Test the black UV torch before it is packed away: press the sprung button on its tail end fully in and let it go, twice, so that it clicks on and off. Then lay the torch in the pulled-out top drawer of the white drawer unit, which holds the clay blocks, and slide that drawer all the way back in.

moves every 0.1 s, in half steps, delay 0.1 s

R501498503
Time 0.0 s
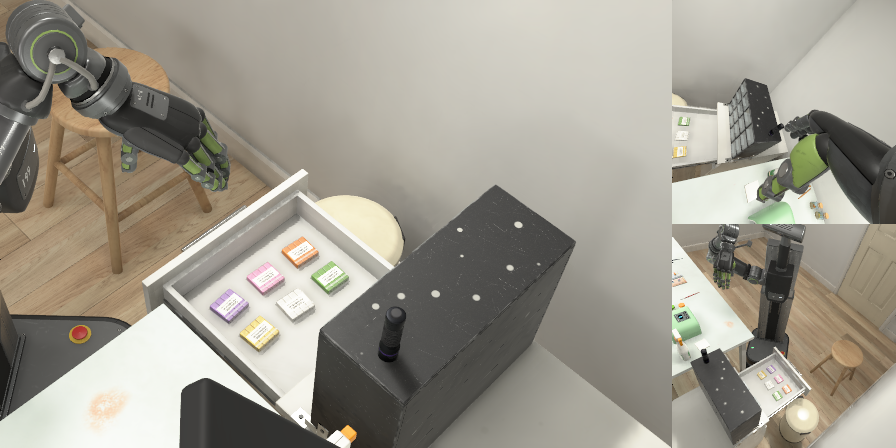C551 R466694426500600500600500500084t516498613i525600610m507602614r489602610l471598591e402705389

Rt506503501i500503499m500501500
Rt532522500i501508497m500508498r500503499
R499500502t550547488i502520488m499521491r498513494l497504498
Rt545567470i503526481m499527486r496521487l494508495
Rt513573458i503523481m498525484r494525481l490513489
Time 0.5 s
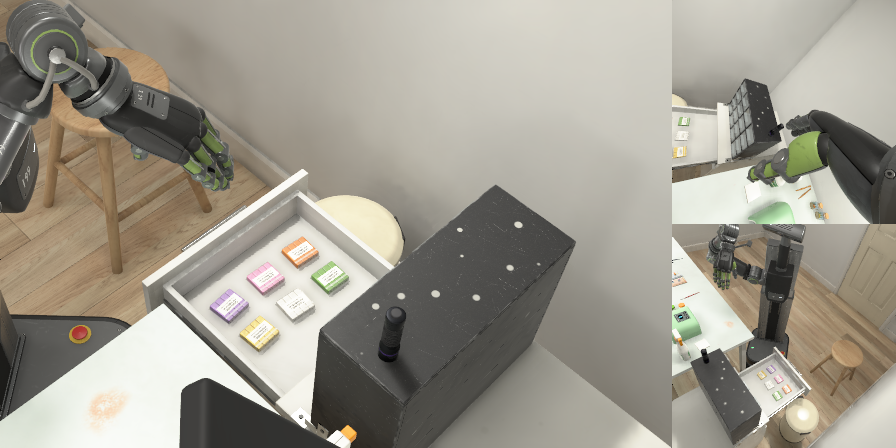C551 R466694426500600500600500500077t547516614i526608606m506611612r488606608l470598590e402705389

Rt490554466i502514487l490513487
Ri501505495m499508493r497511490l494506494
Rt488510496i499500500l498502498
Rt493497505i494481515m500483510r499496502l499500500
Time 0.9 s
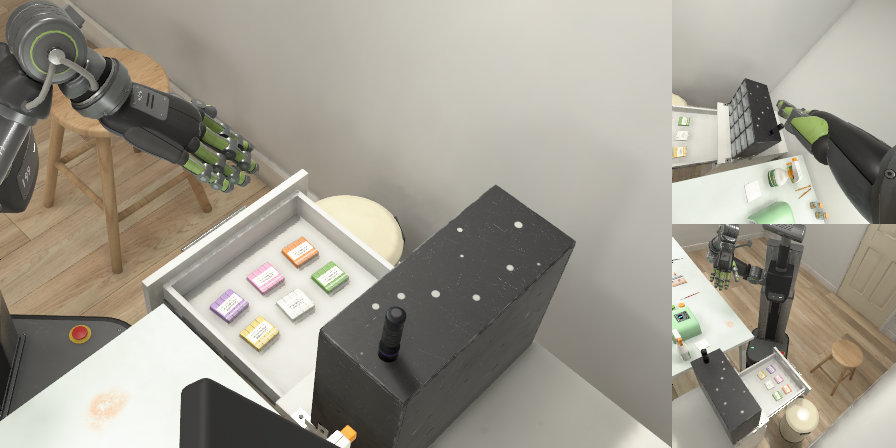C551 R466694426500600500600500500026t560590571i528628591m505636596r482629592l459612579e402705389

Rt491484510i492453522m500440512r501458515l502480512
Rt484473510i494436516m501419485r504426498l508448509
Rt475465503i498449505m502438467r506429468l513436485
Rt475470498i500471498m502471465r505459461l511454469
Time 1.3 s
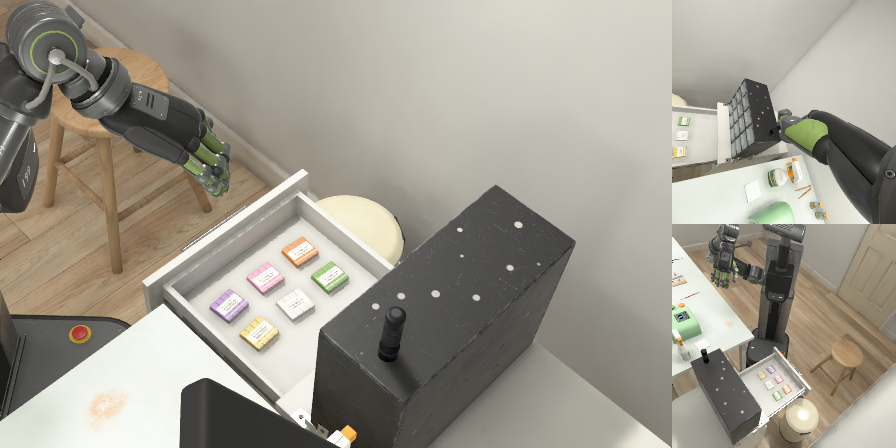C551 R466694426500600500600500500000t549578580i520586613m505579607r483587606l462589592e402705389

Rt482482496m501493483
Rt491492496i500497499m500498493
Rt494497496m500499497r500499495l501499495
R501502503t498499498i500497499l500500497
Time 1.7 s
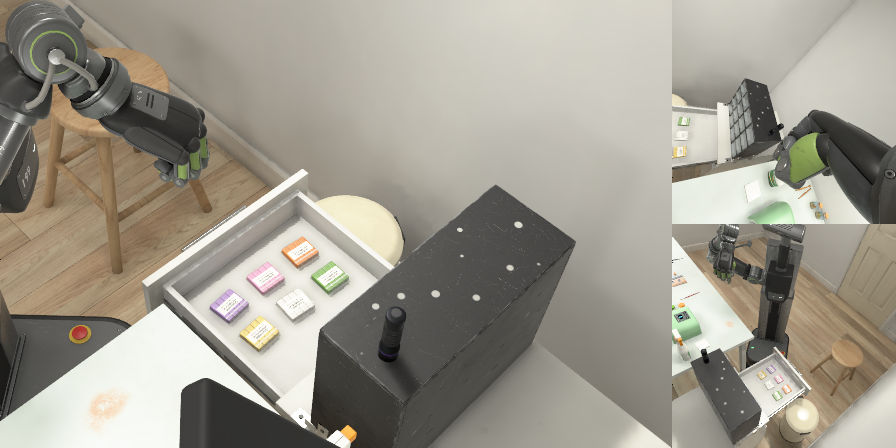C551 R466694426500600500600500500000t525547579i520557611m506550572r488546567l473543561e402705389

R501512503i500497499l500501497e500514500
R501526503t499501498r500500499e500528500
R499542502t499501498e500542500
R499552502e499552497
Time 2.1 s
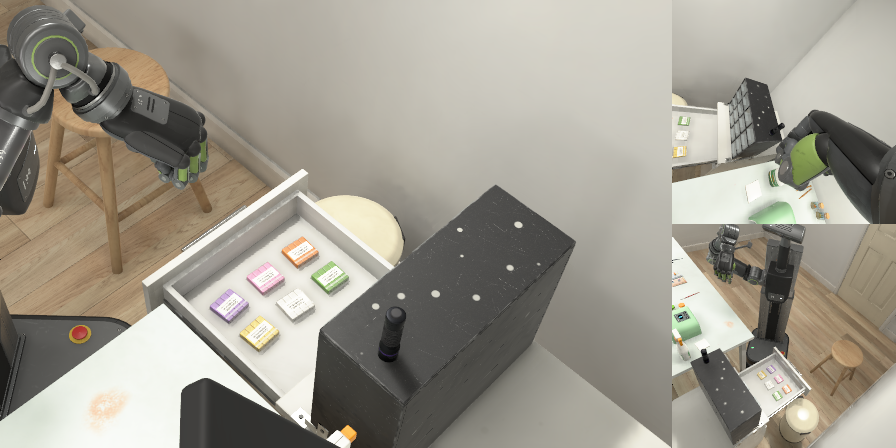C551 R466697426500600500600500500000t523546578i521553610m506550571r488546564l473544558e402710389

R499560502e498558496
R501558503e498556496
R501548503e500548500
R501544503e500546500
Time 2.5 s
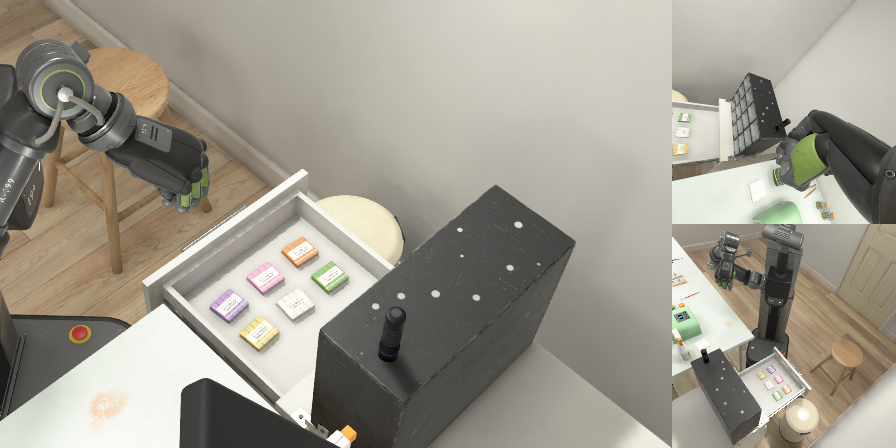C551 R466707426500600500600500500000t523545577i521553610m506550571r488546564l473544558e402718388

R499544502e500546500
R499546502e500548500
R499548502e500550500
R501546503e500548500
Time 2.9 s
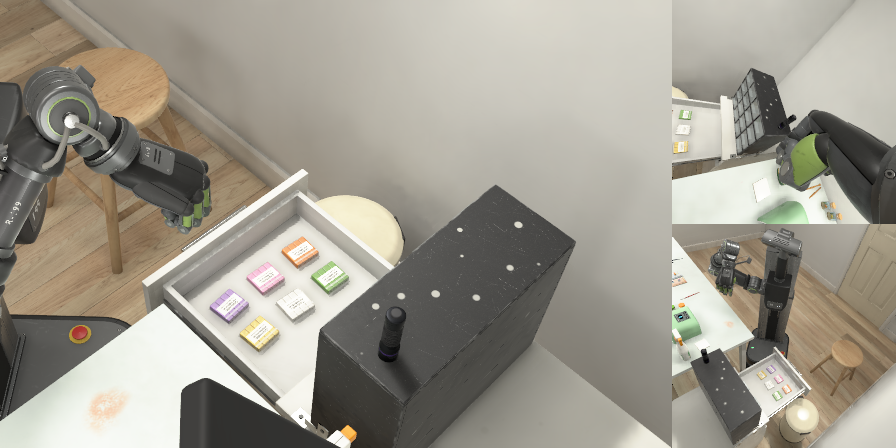C551 R466716426500600500600500500000t523545577i521553610m506550571r488546564l473544558e402727388

R501544503e500546500
R501544503e500546500
R499546502e500548500
R499544502e500546500
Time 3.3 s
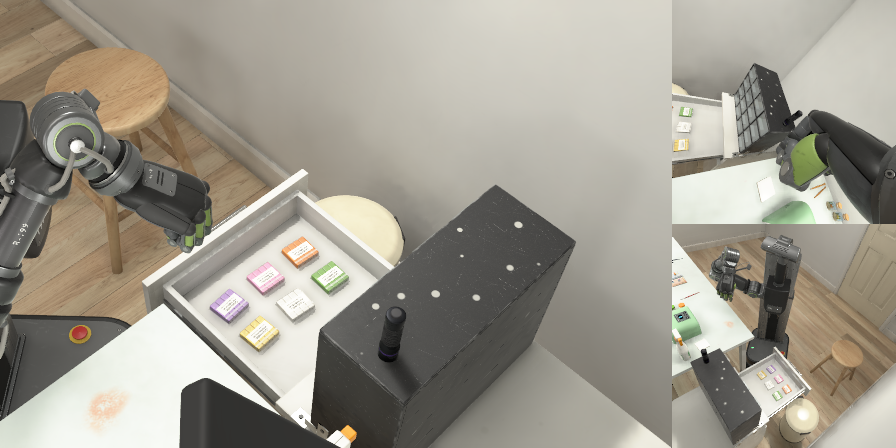C551 R466725426500600500600500500000t523545577i521553610m506550571r488546564l473544558e402735388

R499536502e501540503
R501522503e502528504
hold
hold
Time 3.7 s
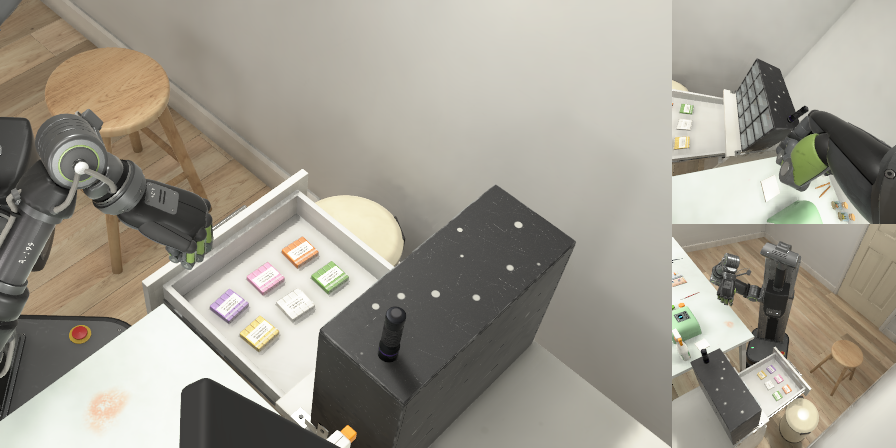C551 R466732426500600500600500500000t523545577i521553610m506550571r488546564l473544558e402743389

hold
hold
hold
R516502498
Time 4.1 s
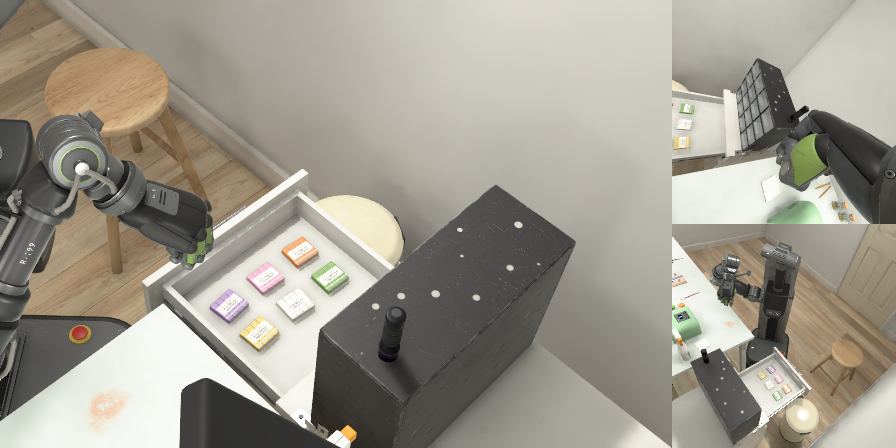C551 R466732426500600500600500500000t523545577i521553610m506550571r488546564l473544558e402743389

R535506494501504498500
R564512486502512494500
R587516480505520489500
R603516474508526484500
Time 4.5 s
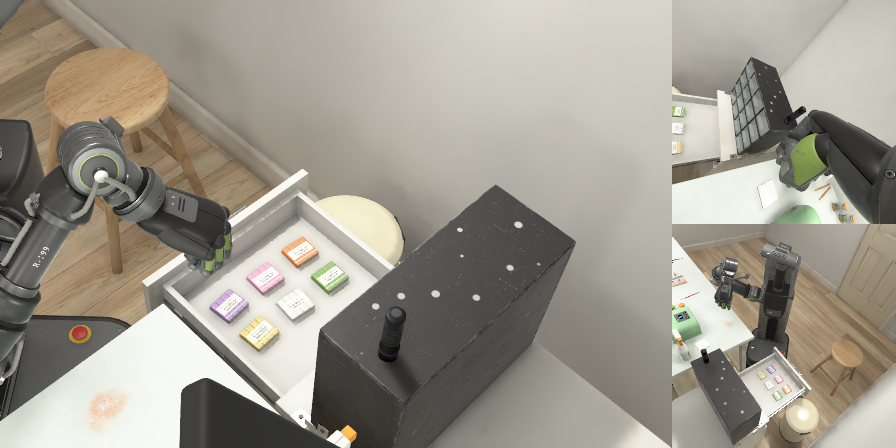C551 R476734424503600501600497494000t523545577i521553610m506550571r488546564l473544558e404743390

R608518472510530480500
R610518474510534478500
R610516474510534478500e532500513
R610516474510534478500e537498517
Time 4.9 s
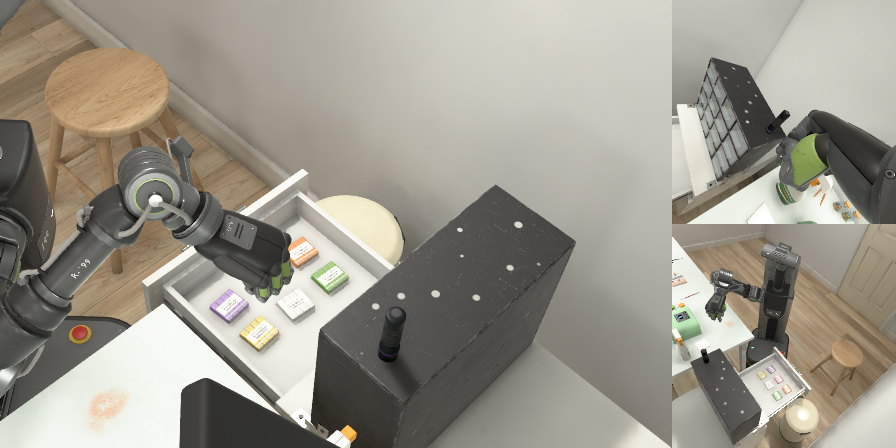C551 R495737419514599506596487475000t523545577i521553610m506550571r488546564l473544558e408742391

R611516472510534478500e541496522
R611516472510534478500e543492526
R610514474510534478500e549492532
R602514475508528481500
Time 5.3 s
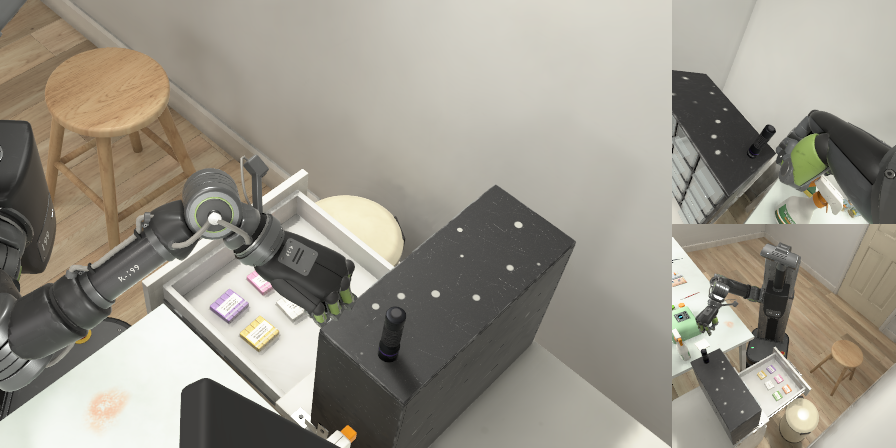C551 R519740413530595507585477452000t523545577i521553610m506550571r488546564l473544558e418740397

R591512478505522484500
R567508484502514489500
R547504490502508494500
R524500496
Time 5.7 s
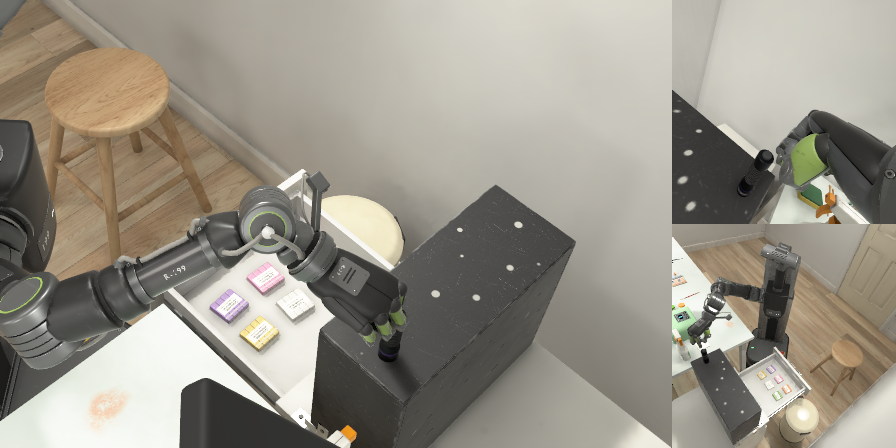C551 R532742409536593506578473443000t523545577i521553610m506550571r488546564l473544558e424740403

hold
hold
hold
hold
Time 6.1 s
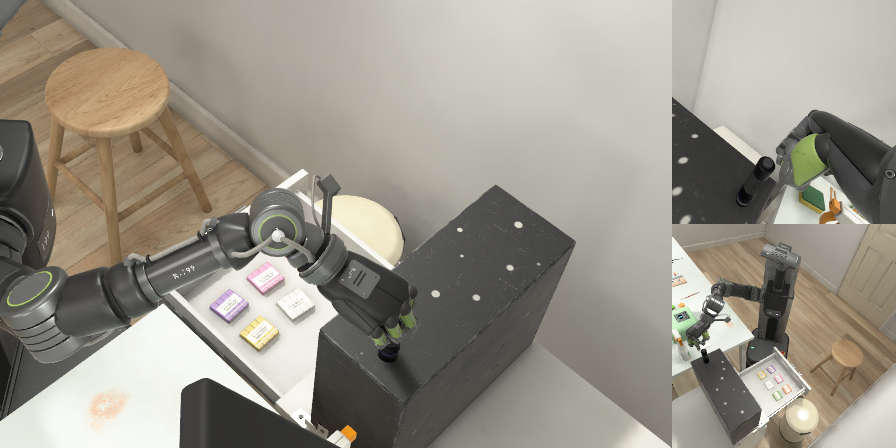C551 R535742409537593506577473442000t523545577i521553610m506550571r488546564l473544558e427739405

hold
R496496502
R496494502
hold
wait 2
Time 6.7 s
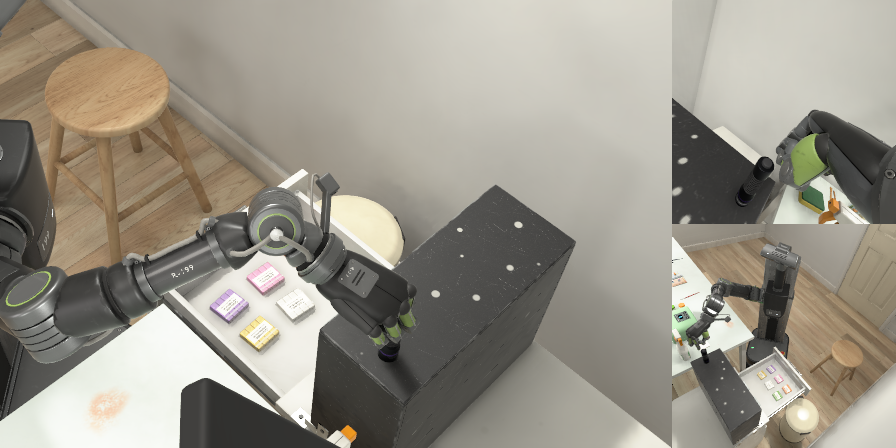C551 R534742409537593506577473442000t523545577i521553610m506550571r488546564l473544558e426739405

R494498513
R489498521
R486496525
R489496521
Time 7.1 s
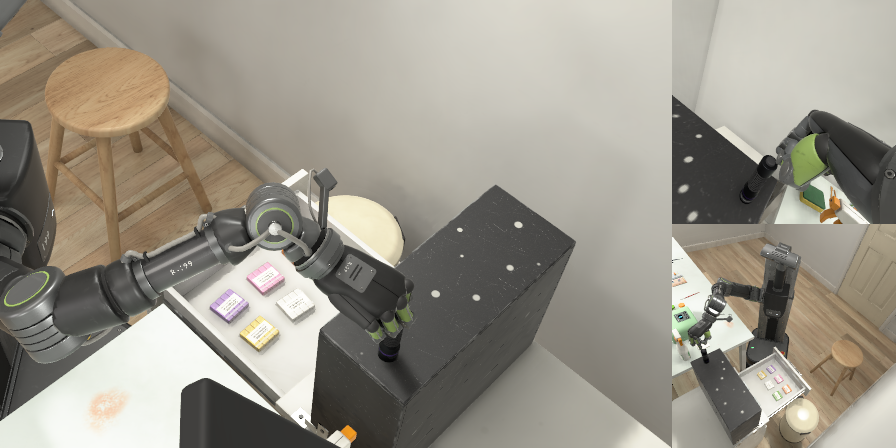C551 R533742411537593506577473442000t523545577i521553610m506550571r488546564l473544558e426739405

hold
R496498507
hold
hold
hold
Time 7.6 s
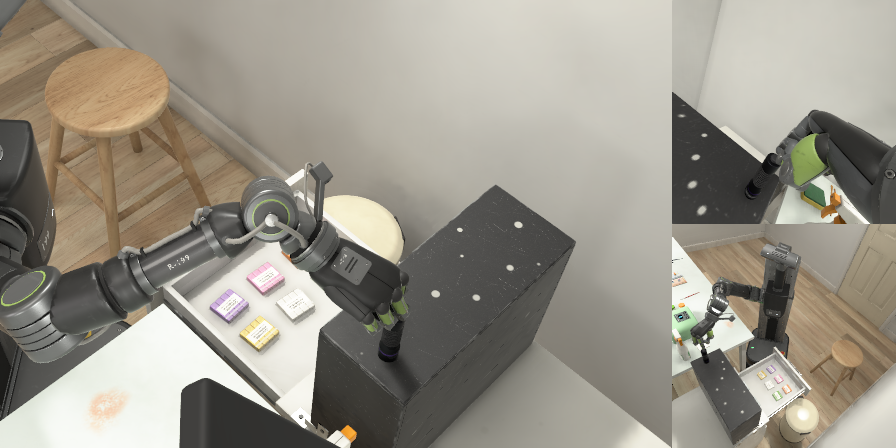C551 R532742413537593506577473442000t523545577i521553610m506550571r488546564l473544558e425739404

R498500503
R498504503
R499506502
R499508502
R499508502
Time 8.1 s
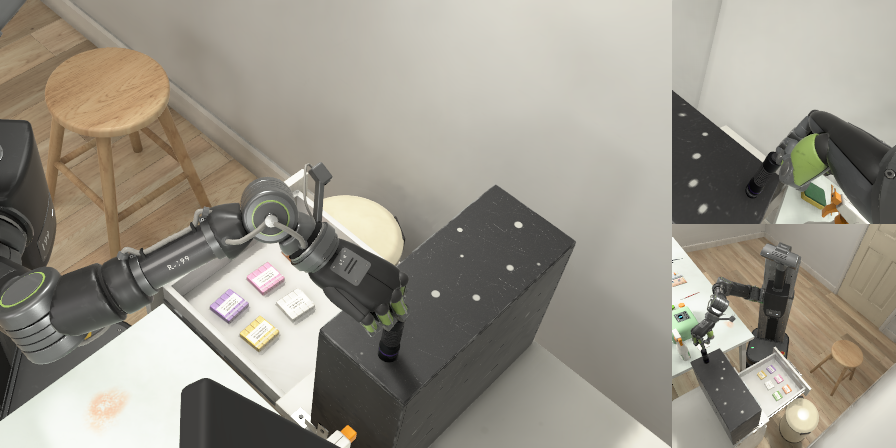C551 R532742413537593506577473442000t523545577i521553610m506550571r488546564l473544558e425739404

R498508503
R498508503
R499510502
R497510501
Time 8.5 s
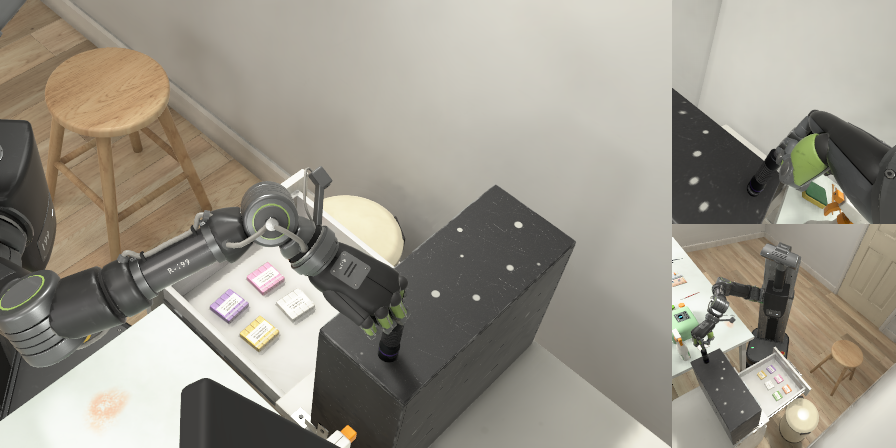C551 R532745413537593506577473442000t523545577i521553610m506550571r488546564l473544558e425739403

R497514501
R499516502
R500520500
R502500501500500500500
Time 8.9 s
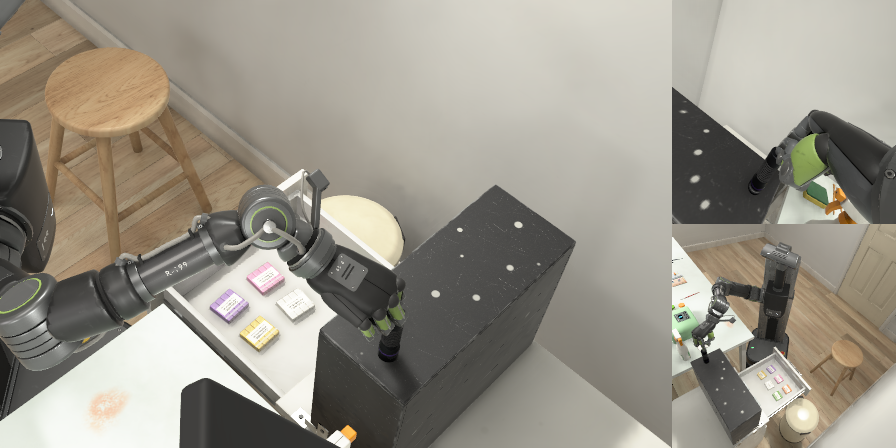C551 R532745413538592506577472443000t523545577i521553610m506550571r488546564l473544558e424740402

hold
hold
R499502502
hold
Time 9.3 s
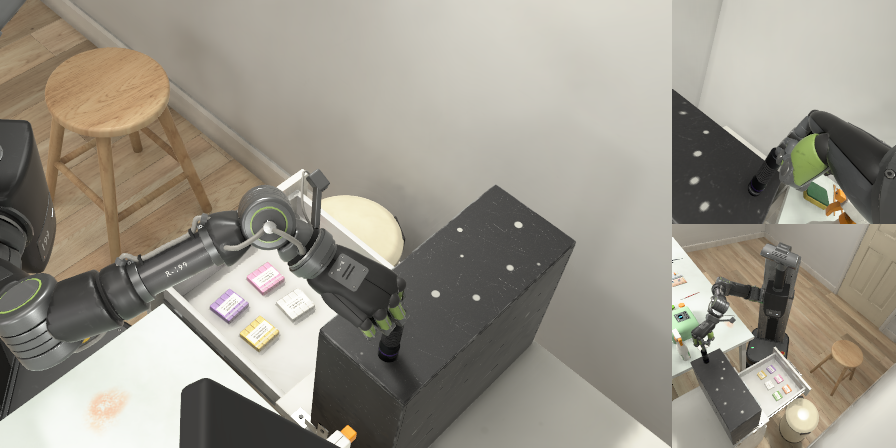C551 R532745413539592507577472443000t523545577i521553610m506550571r488546564l473544558e424740402

hold
R502494501501500503500
R502488501
R499488502
hold
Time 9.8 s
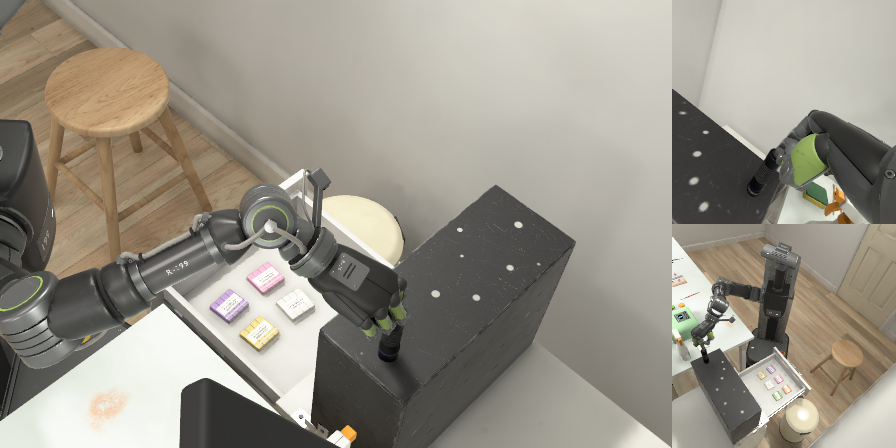C551 R532744413538592507577473442000t523545577i521553610m506550571r488546564l473544558e425739403

hold
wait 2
R501500503
R502502501
R502506501
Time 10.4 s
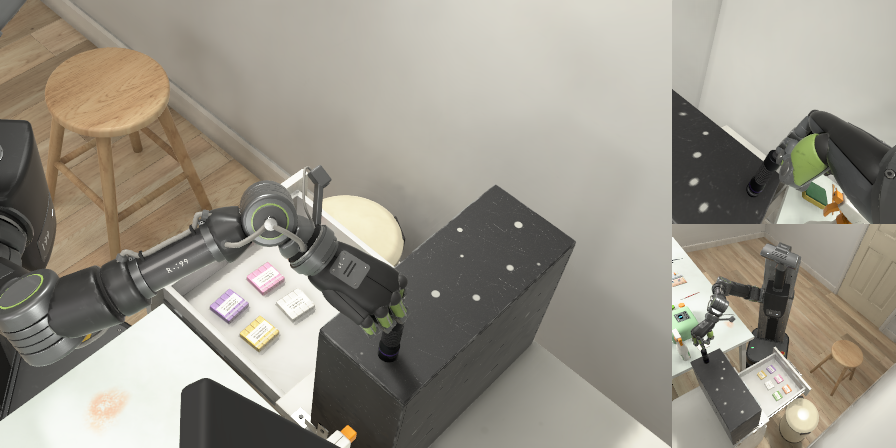C551 R532743413538592507577473442000t523545577i521553610m506550571r488546564l473544558e425739403

R500508500
R497512501
R497512501
R499514502
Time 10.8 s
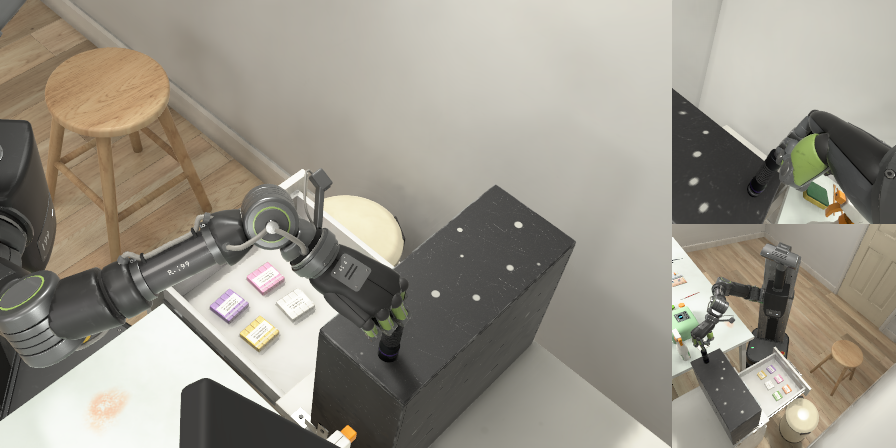C551 R532745413538592507577473443000t523545577i521553610m506550571r488546564l473544558e424740403

R501516503
R500500500500500500500
R500498500
R502500501
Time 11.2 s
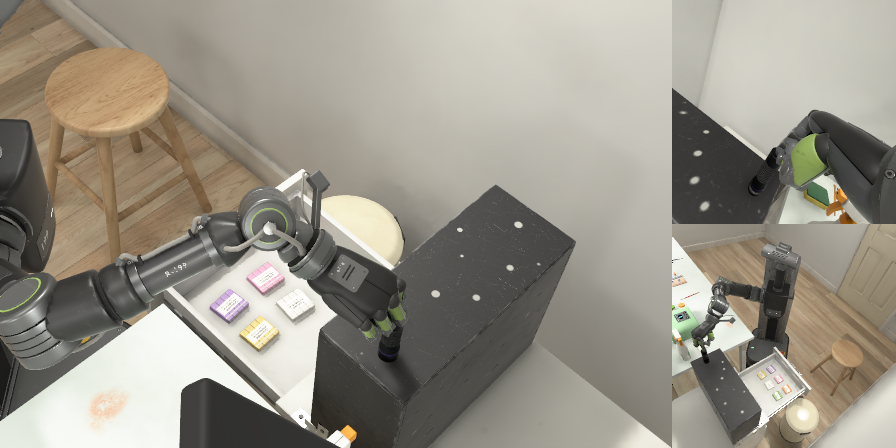C551 R532745413539592507577472443000t523545577i521553610m506550571r488546564l473544558e424739402

hold
hold
hold
R499500502499500502500
R499492502
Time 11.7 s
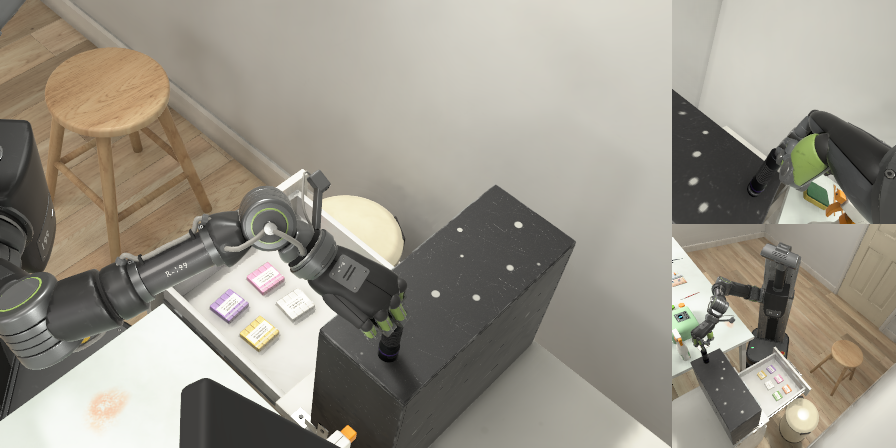C551 R532745413539592507577472443000t523545577i521553610m506550571r488546564l473544558e424739402

R501480503
R501470503
R498462503
R498470503
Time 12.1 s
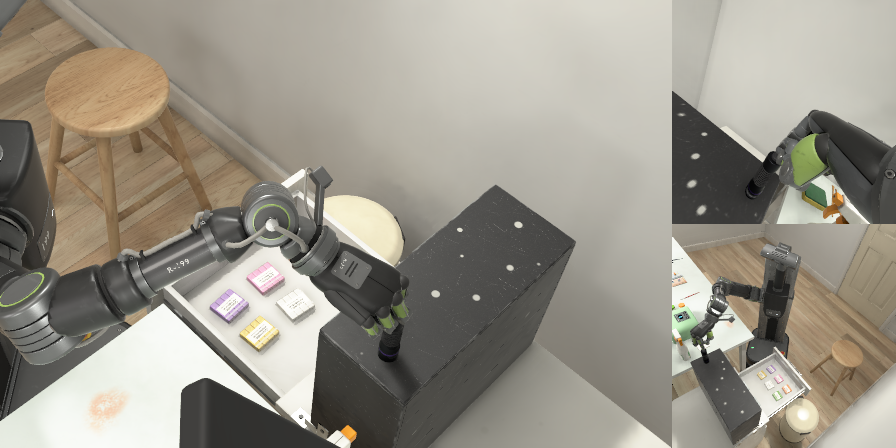C551 R533742413538592506577472443000t523545577i521553610m506550571r488546564l473544558e425738404

hold
R499496502
hold
R496498502500502500500
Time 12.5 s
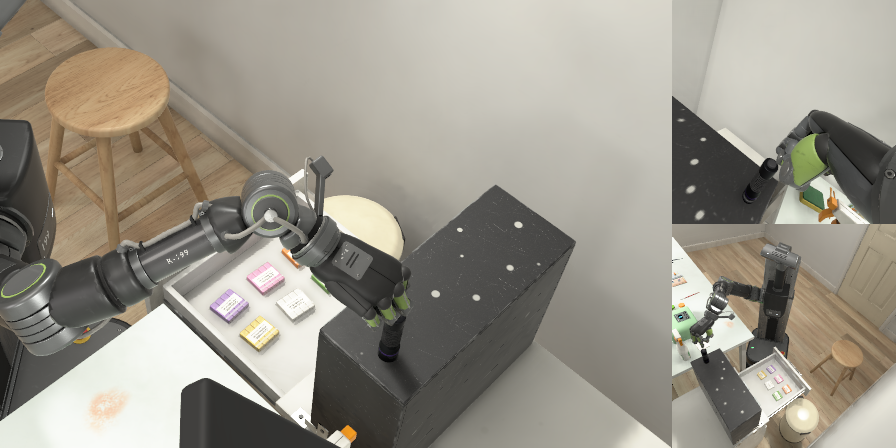C551 R532739413538592507577472443000t523545577i521553610m506550571r488546564l473544558e425737406

hold
R498498503
hold
Rt500501501i500503501m500500501
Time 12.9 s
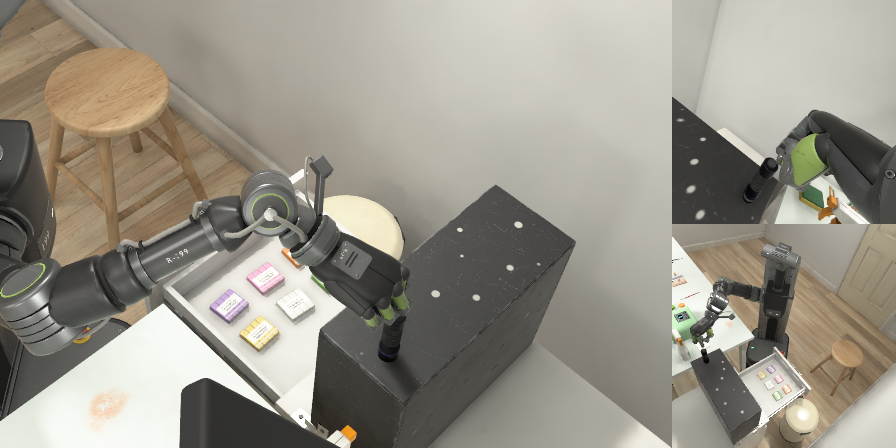C551 R532739413538592506577473442000t523545577i521553610m506550571r488546564l473544558e425737406

Rt499500510i499513503m499500510
Rt496484529i501531503m499506527
Rt494462534i503539500m499530540
Rt495455524i504534497m501546532l501500500
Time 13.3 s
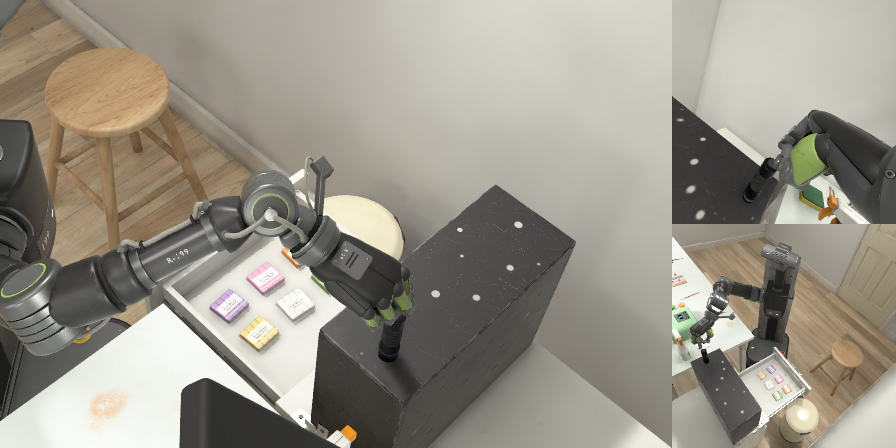C551 R532739413538592506577473442005t520540597i520571613m505551590r488546564l473544558e425737406

Rt497468510i505522497m501545516
Rt499483501i503513497m501524503
Rm501512499
Rt500496499
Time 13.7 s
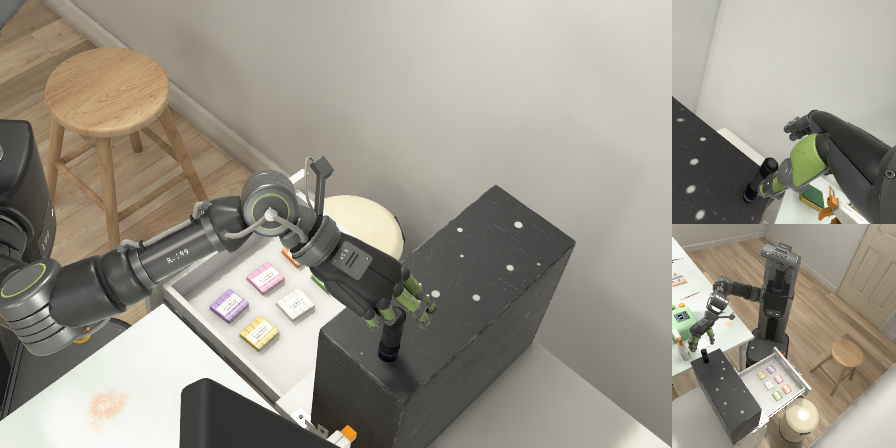C551 R532739413538592506577473442083t516500614i525600610m506599615r488546564l474544558e425737406

R497502498503498499500t500505500i500495502m500496500
R494508491507496500500t500511500i500490503m500489500
R491516485516494498500t500512500i500490503m500488500
R490520482525492495500t500510500i500490502m500489500
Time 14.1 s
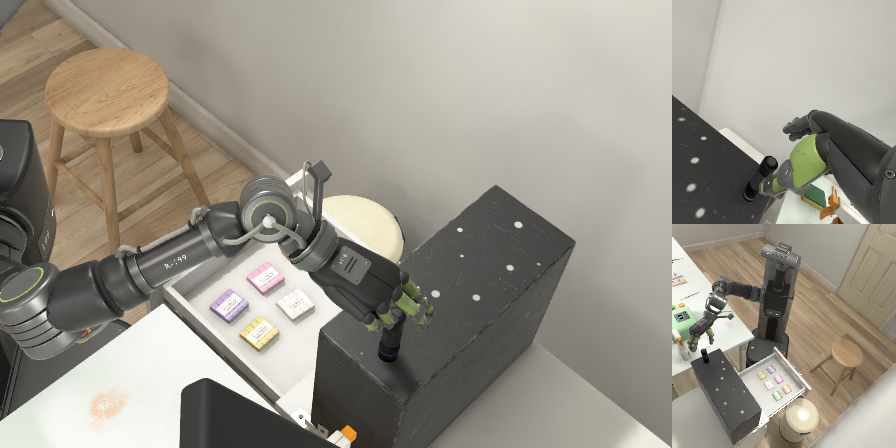C551 R532740412538592510578474442071t516507614i525594612m507593615r488546564l474544558e425738405

R490524482532490495500t500510500i500489502m500489500
R492526483536488492500t500510500i500490501m500495500
R493528486538488493500i500498501m500495500
R495532490538488493500t500502500i500498501m500497500
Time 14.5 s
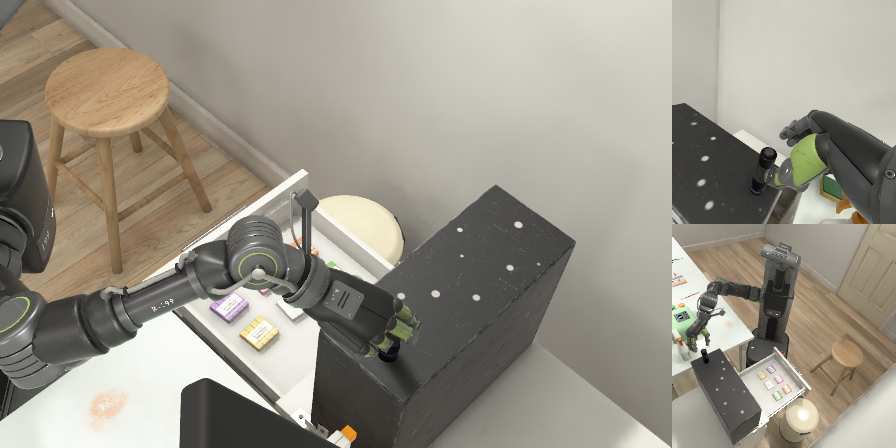C551 R531745409540586531581483443048t516518614i525581614m507583615r488546564l474544558e421743398

R497532493538486493500i500501500m500499500
R499534497538486493500t500508498i500496500m500495499r500500499l500500499
R500530500538488493500t500501500i500501500m500499500r500501500l500501500
R502526504533490493500t500504499i500499500m500497499l500501500
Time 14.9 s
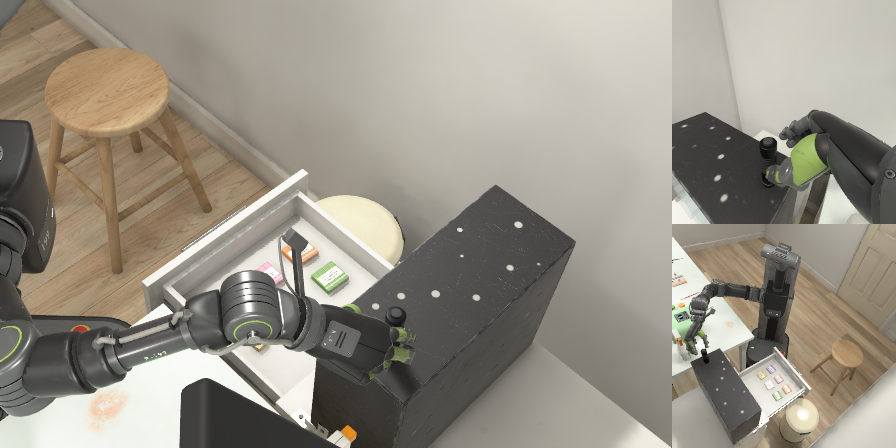C551 R530751408540574554585493447041t516523613i525580614m507579614r488546563l474544558e418750392

R505524510528492494500t500497500i500499500m500501500r500500501l500500501
R509526515521492497500t500498500
R510524518513496499500
R509522520506498499500
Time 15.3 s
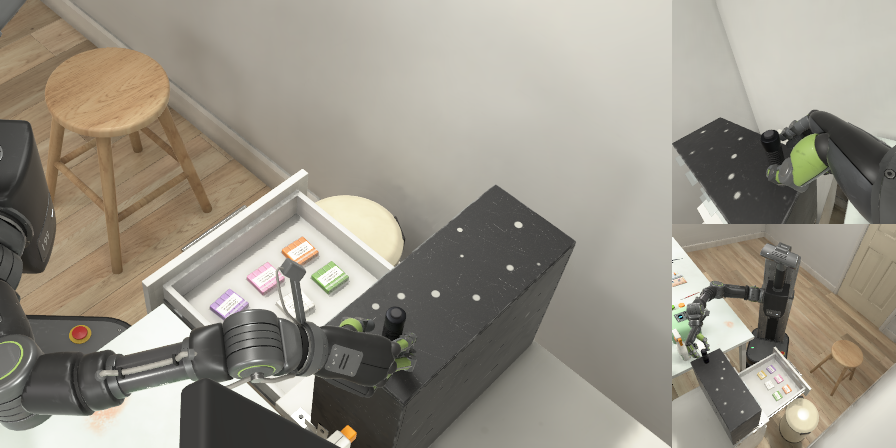C551 R532756410538562568588500452042t516522613i525579614m507579614r488546564l474544558e417755390

R505514518
hold
R500500504
hold
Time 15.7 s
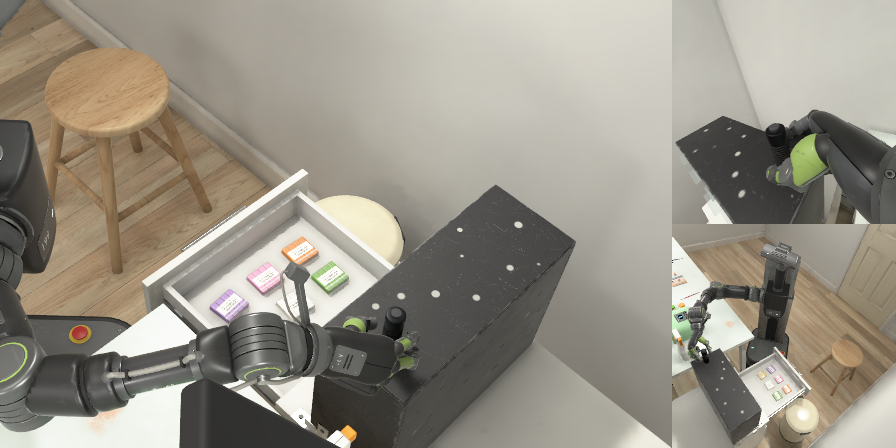C551 R533759412538561569588500452042t516521613i525579614m507579614r488546564l474544558e418756390

hold
Rt500505500i500498500m500495500
Rt500510500i500492500m500489500
Rt500511500i500492500m500488500
Rt500510500i500492500m500490500
Rt500503500i500491499m500501500
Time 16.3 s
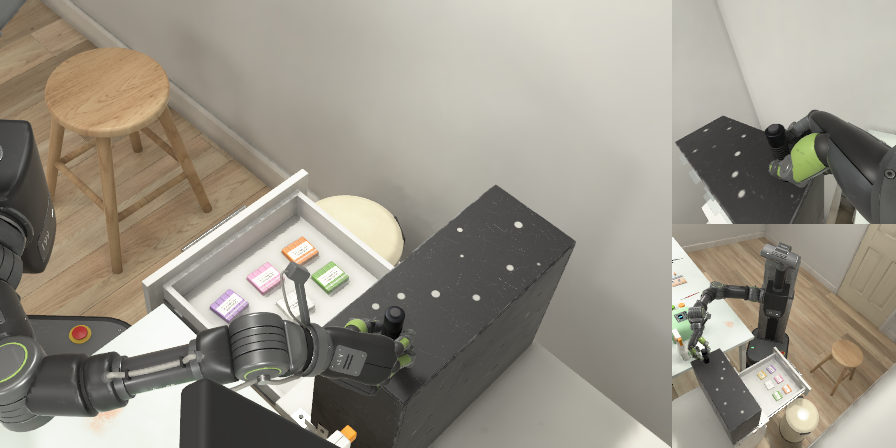C551 R533759412538561569588500452024t516530613i525572614m507569615r488546564l474544558e418756390

Rt501504499i500501500m500498499r500500499l500500499
Rt502514495i499499500m500492497r500500498l500500498
Rt503523490i499495499m499488495l501500498
R499490502t502521491i499492499m499488496r500500498l501500498
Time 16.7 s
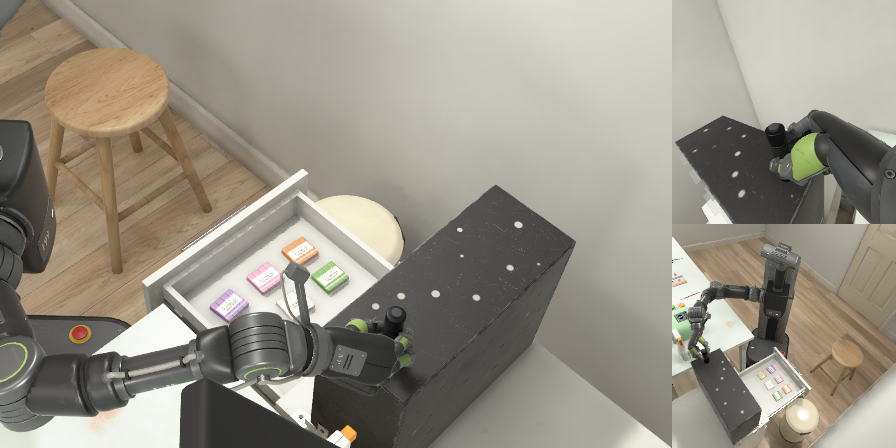C551 R533759412538561569588500452021t517533613i525571614m507569614r488546563l474544557e418756390

R499478502t502521491i499489498m499485495r500500498l501500498
R498462503t502521491r500500498e510494507
R498450503t503522491r500500498l500500498
R497454501t504525490m500485495r500500498l500500498
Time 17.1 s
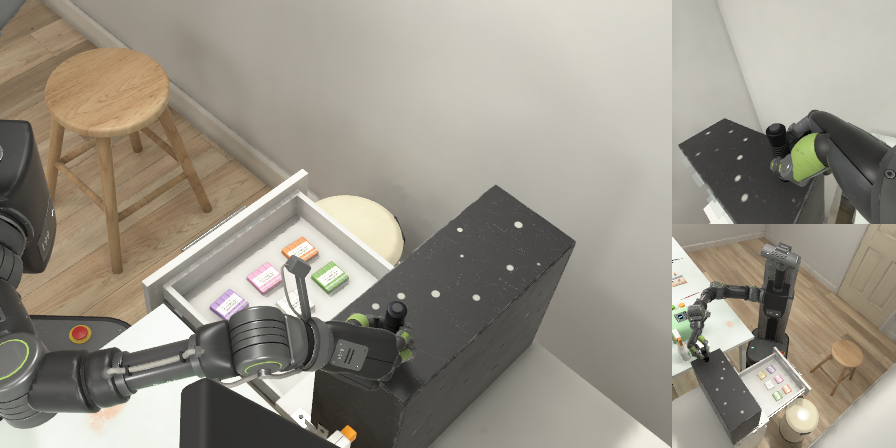C551 R533753412538561569588500452019t516533612i525568613m506568614r488546560l475544555e419754391

Rt504526489r500500498
Rr500500498l500500498
R499498502m499485494r500500498
hold
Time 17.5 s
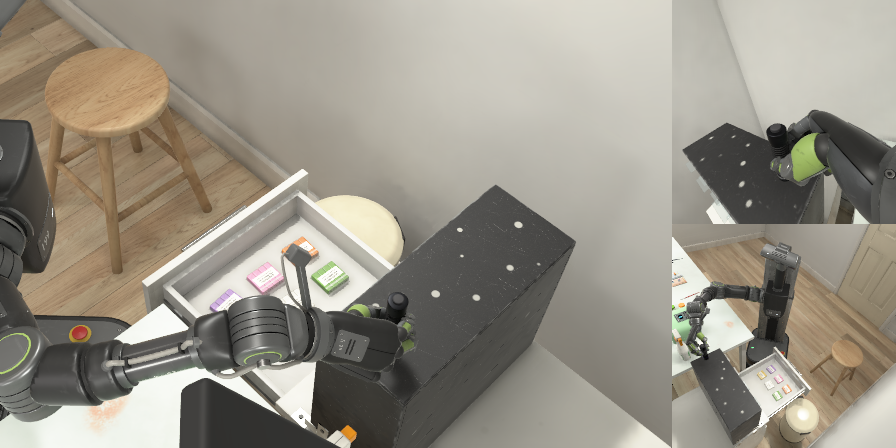C551 R533750412538561569588500452019t516533613i525568613m507568615r488546558l475544553e420753392

R497496505r500500498l500501499
R487490516
R472482532497498501500
R453478558493496500500
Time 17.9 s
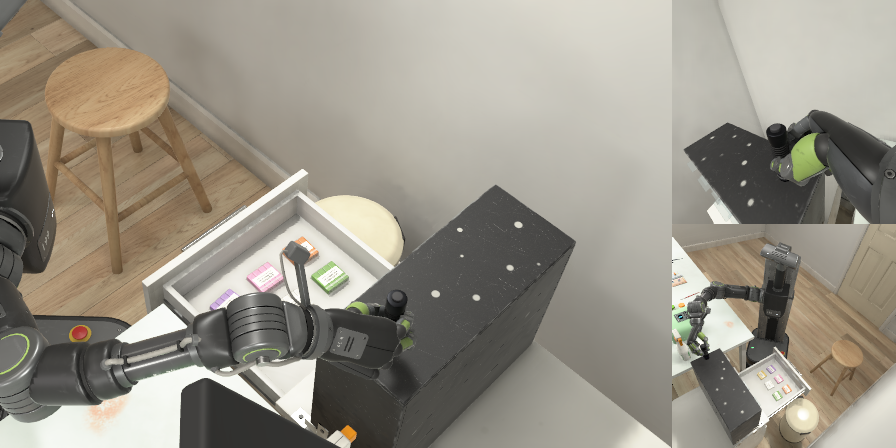C551 R531749415538561569588500452019t516533613i525568613m507568615r488546556l474545551e419753391

R437480578486492500500
R432492594476488501500
R434508598469484504500
R441530595463482505500
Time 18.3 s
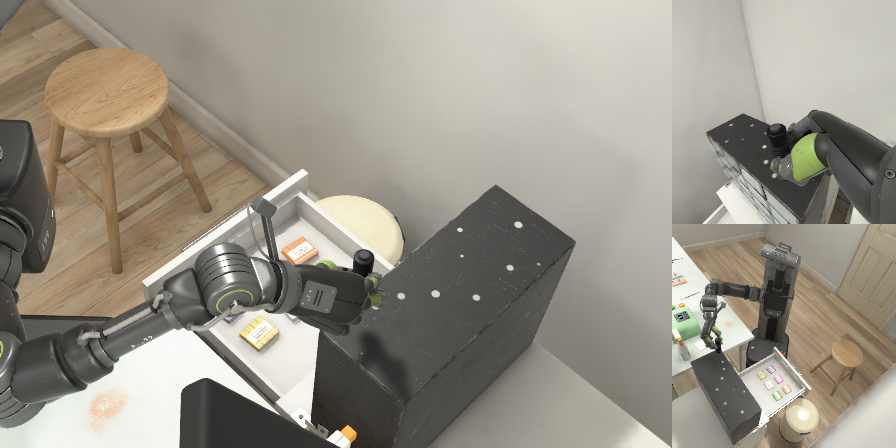C551 R521747428534569564590495457019t516533613i525568613m507568615r488546556l474545551e414752389

R449546591462480504500e498500499
R457560584460480503500
R462572580460482503500
R467580576460482503500
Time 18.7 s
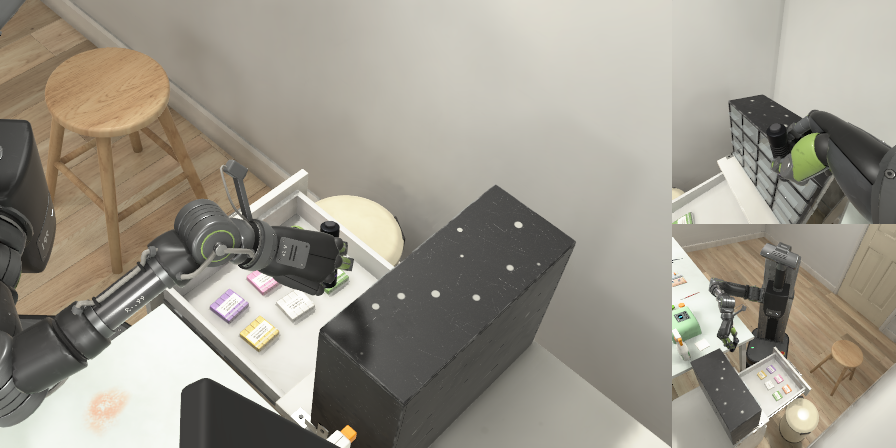C551 R510759446525585545595487472019t516533613i525568613m507568615r488546556l474545551e413751389

R472584570460482503500
R476590566460482503500
R480594564460482503500
R481596562460484503500
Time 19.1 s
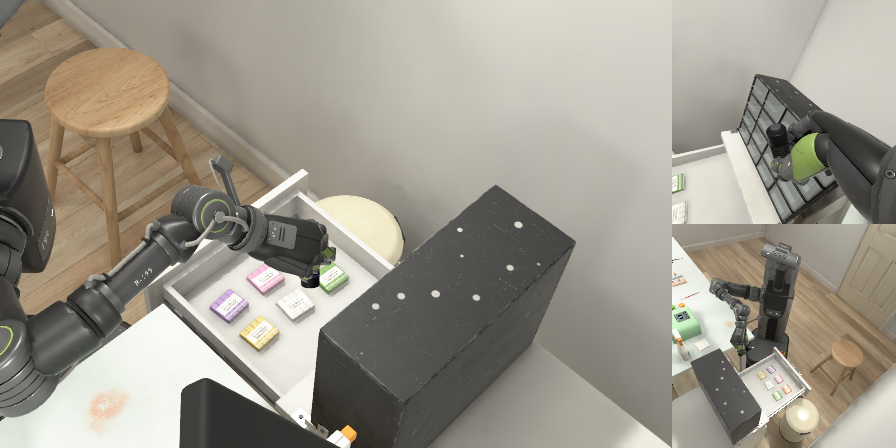C551 R506774457520594527597483485019t516533613i525568613m507568615r488546556l474545551e416749391

R484598558460484503500e545488537
R485600557460486503500e553490544
R486602555460486503500
R487602553458486502500
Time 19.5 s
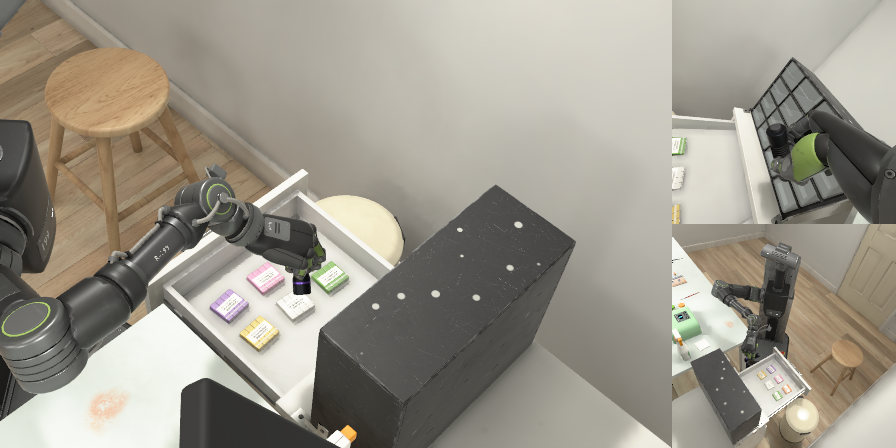C551 R503793467517598503599483500019t516533613i525568613m507568614r488546556l474545551e424746398

R489604550458486502500
R494606546460486503500e565506580
R497610541459488504500e565518587
R502614534459488504500e561528590
